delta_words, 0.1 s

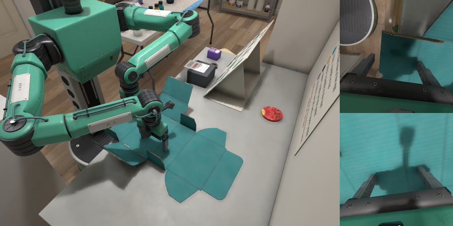R -68 674 507, 0 100 0, 81 0 -59, 100. L -153 677 672, 7 100 -5, 81 -9 -58, 100. Base. Camera 689, -1 71 70, 100 1 0

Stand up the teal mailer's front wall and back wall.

R down 7 tipaway 0 L left 1 down 1 near 11 tipnear 2 ccw 1 tipright 2 B500500500
